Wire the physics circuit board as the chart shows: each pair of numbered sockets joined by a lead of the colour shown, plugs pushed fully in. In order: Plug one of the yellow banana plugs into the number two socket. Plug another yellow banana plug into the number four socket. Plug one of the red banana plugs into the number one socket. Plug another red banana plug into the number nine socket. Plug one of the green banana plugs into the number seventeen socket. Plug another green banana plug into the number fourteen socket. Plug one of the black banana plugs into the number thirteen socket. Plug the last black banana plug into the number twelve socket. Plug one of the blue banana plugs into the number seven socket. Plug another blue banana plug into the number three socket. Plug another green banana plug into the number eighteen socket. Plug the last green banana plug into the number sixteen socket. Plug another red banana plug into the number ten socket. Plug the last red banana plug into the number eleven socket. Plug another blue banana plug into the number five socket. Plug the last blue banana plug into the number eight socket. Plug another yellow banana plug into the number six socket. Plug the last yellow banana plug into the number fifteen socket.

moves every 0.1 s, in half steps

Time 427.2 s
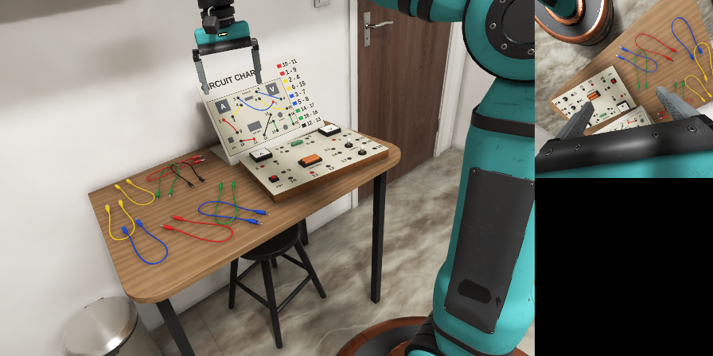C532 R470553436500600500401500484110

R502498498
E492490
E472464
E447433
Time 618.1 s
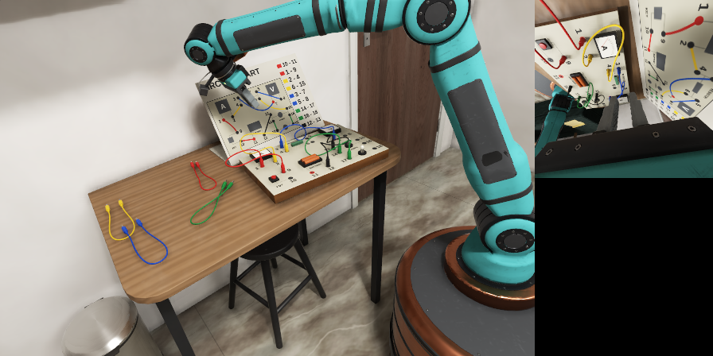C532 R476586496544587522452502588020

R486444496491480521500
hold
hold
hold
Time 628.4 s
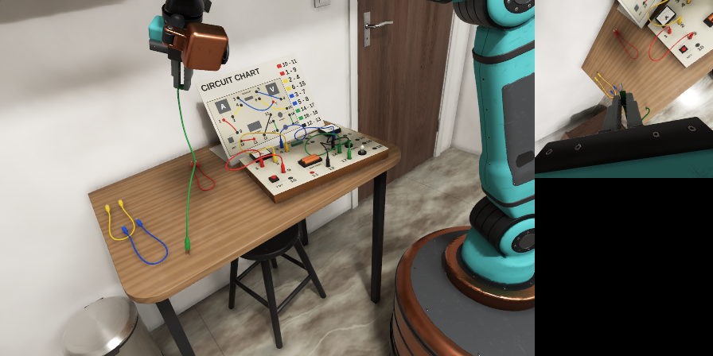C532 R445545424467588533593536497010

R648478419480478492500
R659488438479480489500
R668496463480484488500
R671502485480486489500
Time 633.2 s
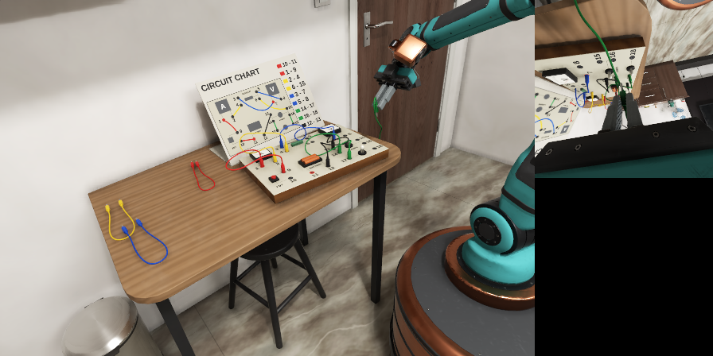C532 R568599490437564457557500418010

R470574402
R483578435
R492572467
R498560484
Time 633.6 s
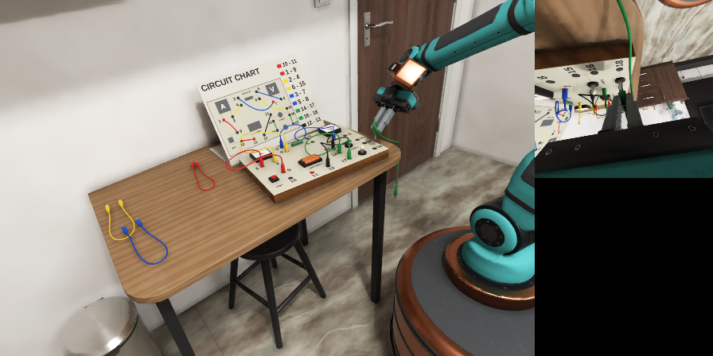C532 R564614477437564456557500418010

R500538494
hold
hold
hold
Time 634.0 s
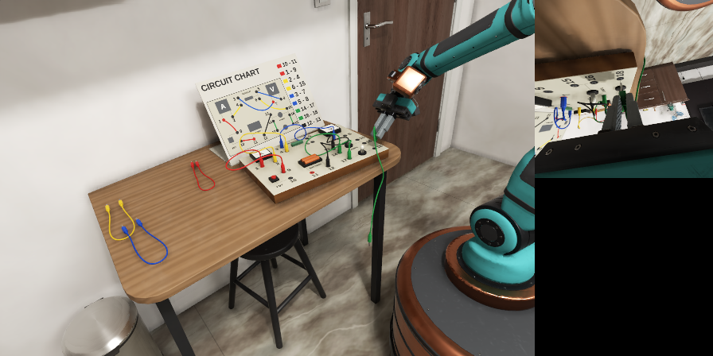C532 R564617477437564456557500418010

hold
hold
hold
hold
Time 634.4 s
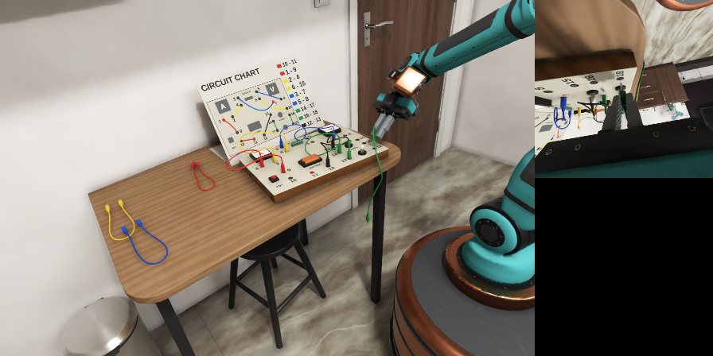C532 R564617477437564456557500418010

hold
hold
hold
hold
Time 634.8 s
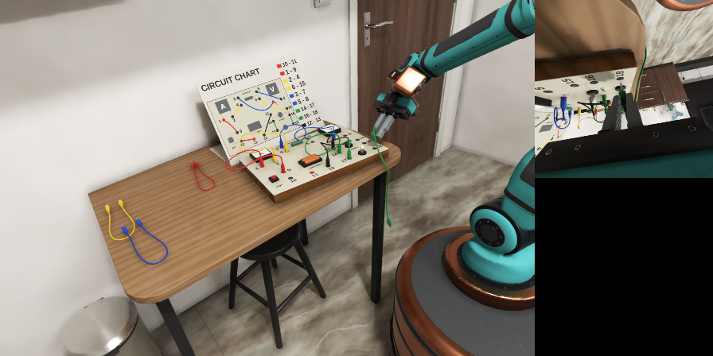C532 R564617477437564456557500418010

R501502498
R501506498
R501510498
R501510498
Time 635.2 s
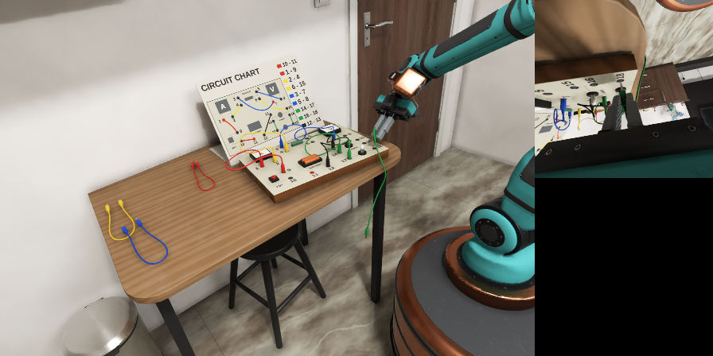C532 R564619477437564456557500418010

R501512498
R501512498
hold
hold
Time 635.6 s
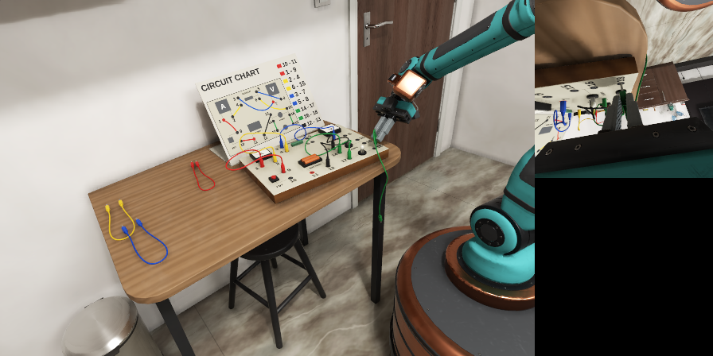C532 R564620477436563456557500418010

hold
hold
hold
hold
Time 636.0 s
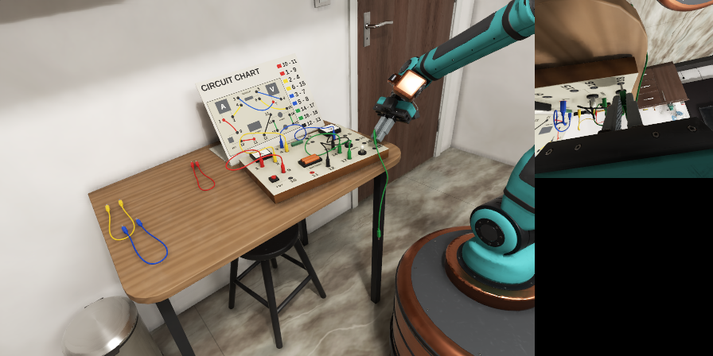C532 R564620477436563456557500418010

hold
hold
hold
hold
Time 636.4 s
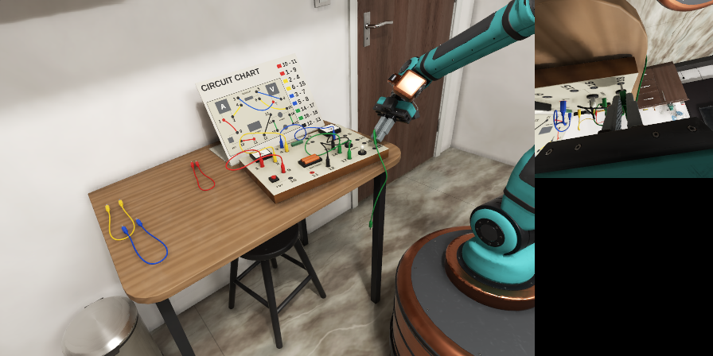C532 R564620477436563456557500418010

hold
R499498497
R499490497
R497486497
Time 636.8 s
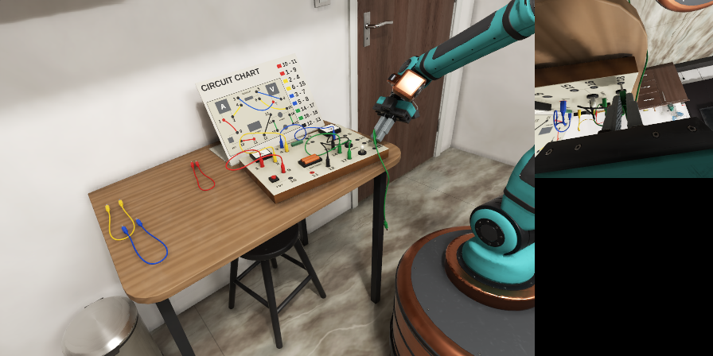C532 R564619477437564456557500418010

R495486496
R495494496
R497502497
R501506498
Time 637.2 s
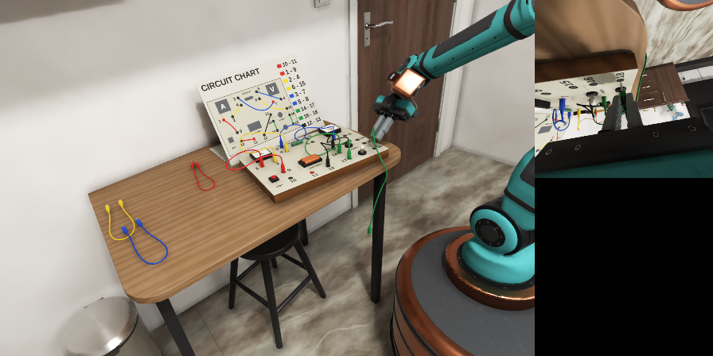C532 R563618476437564456557500418010

R501506498
R501508498
R501510498
R501508498
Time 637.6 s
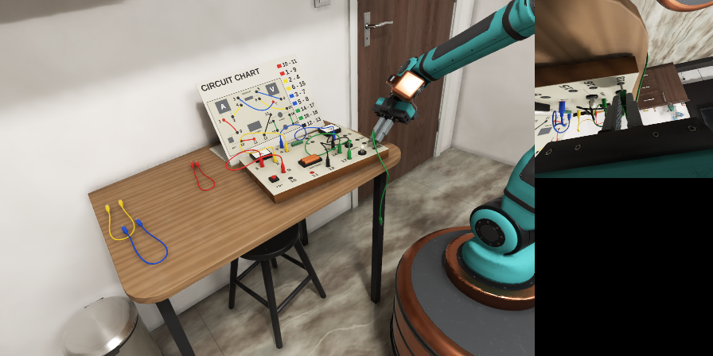C532 R563620476437564456557500418010

hold
hold
hold
hold
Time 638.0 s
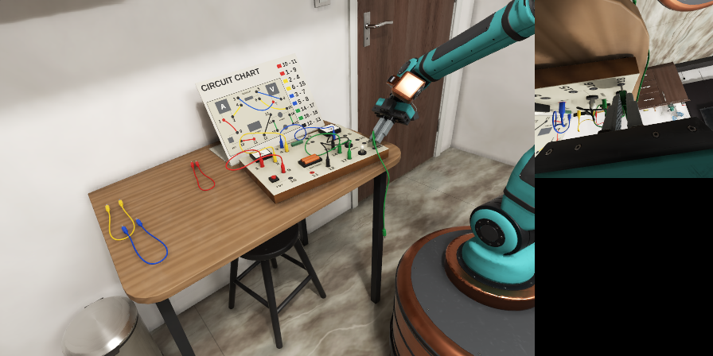C532 R563621476437563456557500418010

hold
R503502499
R503510499502498496500
R503518499502498494500
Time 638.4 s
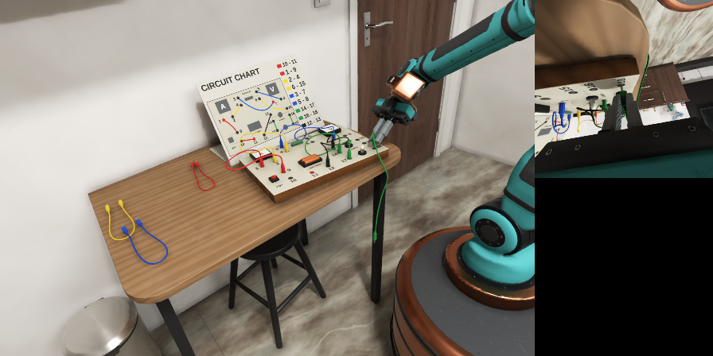C532 R563621476437564456558500418010

R503524499505500493500
R501524498
R501524498503500499500
R501518498500500500500
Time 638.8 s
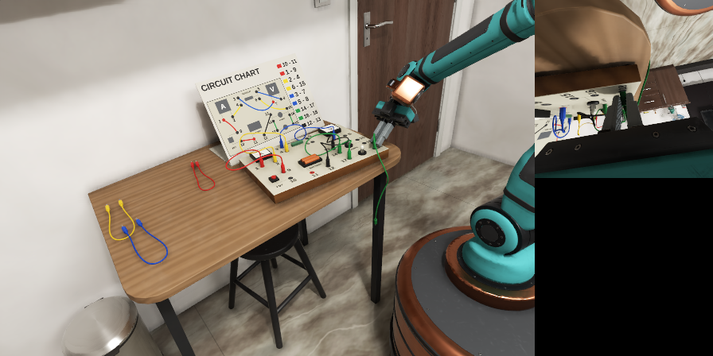C532 R563623477437565457558501418010

R499506497497500501500
R500494496
hold
hold
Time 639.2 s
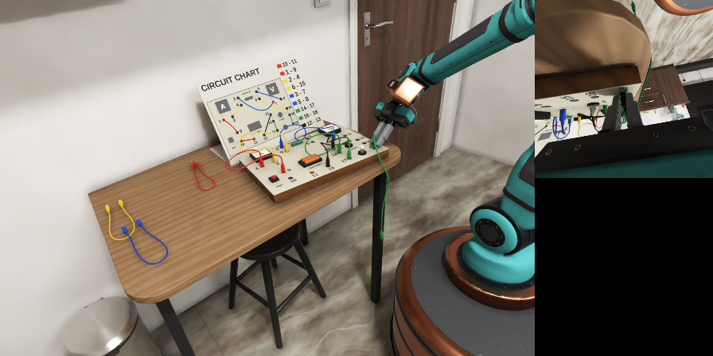C532 R563624477437565456557500418010

hold
hold
R500494496499500502510
hold
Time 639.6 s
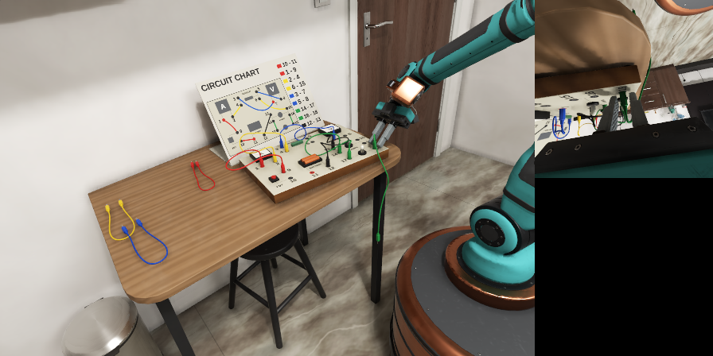C532 R563624476437565456557500418020

R501496498
hold
R507490505
R523468513
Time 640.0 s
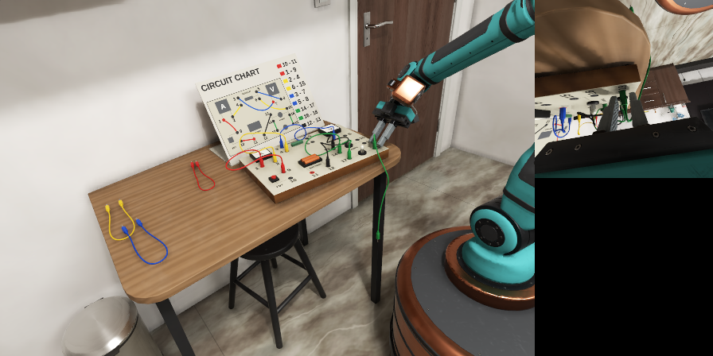C532 R564623477437564456557500418020

R538440524
R549408533
R547388532502498494500
R536384523510498485500
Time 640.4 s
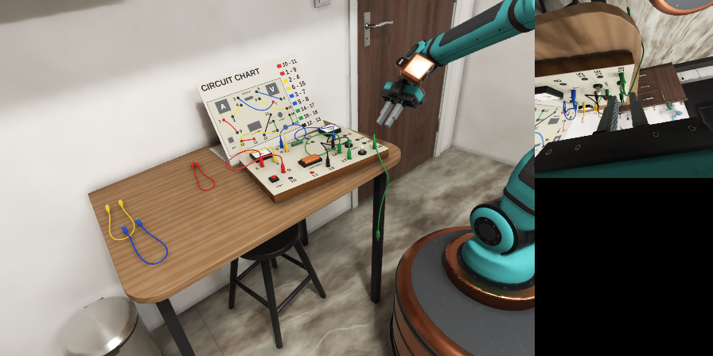C532 R571608482438565456558500418020

R523390513520500471500
R511396504532500453500
R506404502538500446500
R504414501538500450500
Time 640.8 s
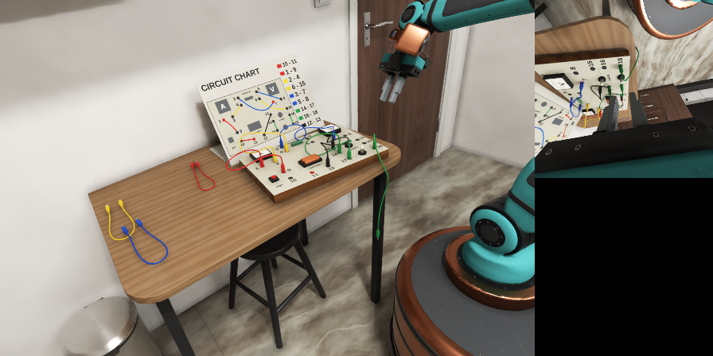C532 R573591483458585470558499418020

R502432501529500463500
R502458501
hold
R500492498502500498500
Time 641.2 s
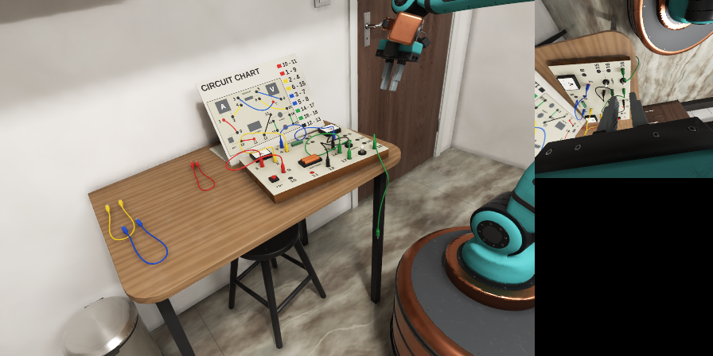C532 R574585484469593478558500418020

R500496498
hold
hold
hold
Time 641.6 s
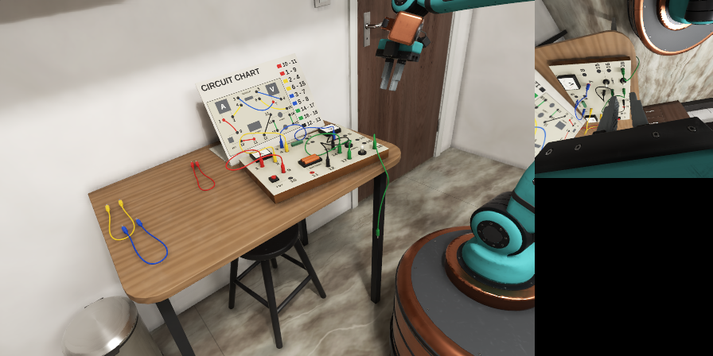C532 R573584484469593479558501418020

hold
R521500518502506502510
R544504542503514505500
R567512563505518507500
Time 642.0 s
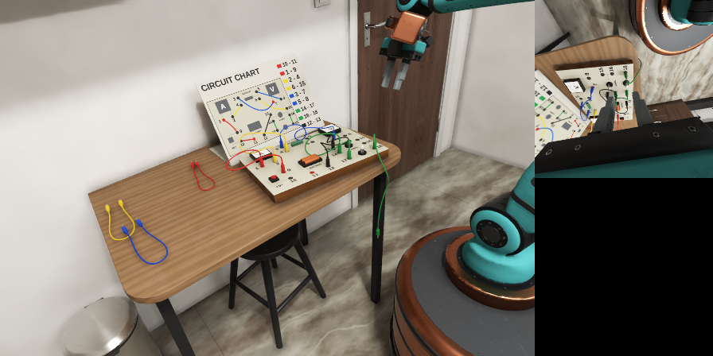C532 R576585486467592480555502417030

R577526574505518509500
R579554572503514508500
R569584567500508508500
R557614555496500510500
